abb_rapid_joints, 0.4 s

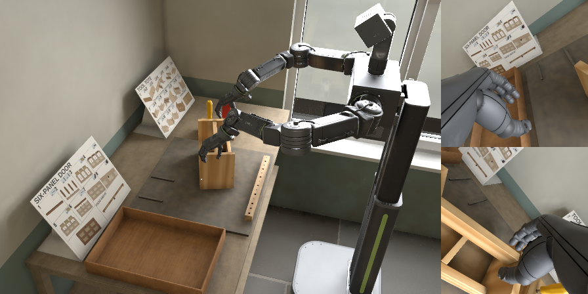R joints 84 25 -94 81 57 -56 52, 637 -47 1082, 1 1 -100, 96 27 1, 36, tips 12 15 105, 18 64 106, 4 64 106, -10 64 103, -23 66 92. L joints 99 52 -112 97 57 -61 77, 603 288 1100, -1 0 -100, -94 -33 1, 36, tips 13 -15 104, 17 -64 105, 4 -63 105, -10 -65 102, -24 -66 92. Torso joints 873. Base. Camera 207 1597 2134, 21 -78 -58, -96 -28 2
T_ROB_R: MoveAbsJ [84.0,24.8,-94.4,80.9,56.9,-55.6,51.7], vmax, fine, tool0;
T_ROB_R: g_MoveTo 36.3;
T_ROB_R: Set_thumb [12.4,14.9,104.5];
T_ROB_R: Set_index [17.6,63.7,105.6];
T_ROB_R: Set_middle [3.6,63.8,105.5];
T_ROB_R: Set_ring [-10.3,64.0,102.6];
T_ROB_R: Set_little [-23.2,65.5,91.8];
T_ROB_L: MoveAbsJ [99.1,52.5,-112.1,96.8,56.8,-61.0,76.7], vmax, fine, tool0;
T_ROB_L: g_MoveTo 36.0;
T_ROB_L: Set_thumb [12.9,-15.0,104.4];
T_ROB_L: Set_index [17.3,-63.8,105.5];
T_ROB_L: Set_middle [3.5,-63.3,105.5];
T_ROB_L: Set_ring [-10.3,-64.5,102.5];
T_ROB_L: Set_little [-23.6,-66.1,91.9];
Set_torso [872.6];
Set_base [0.0,0.0,0.0];

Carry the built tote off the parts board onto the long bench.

T_ROB_R: MoveAbsJ [80.7,10.9,-93.8,64.9,57.3,-52.7,46.9], vmax, fine, tool0;
T_ROB_R: g_MoveTo 36.2;
T_ROB_R: Set_thumb [12.4,14.6,104.9];
T_ROB_R: Set_index [17.5,63.1,105.6];
T_ROB_R: Set_middle [3.6,63.7,105.5];
T_ROB_R: Set_ring [-10.3,63.8,102.5];
T_ROB_R: Set_little [-23.1,65.4,91.8];
T_ROB_L: MoveAbsJ [99.1,52.4,-112.1,96.8,56.8,-61.1,76.7], vmax, fine, tool0;
T_ROB_L: Set_thumb [12.8,-15.1,104.4];
T_ROB_L: Set_index [17.2,-64.0,105.4];
T_ROB_L: Set_little [-23.6,-66.2,91.9];
Set_base [-0.1,0.0,0.0];
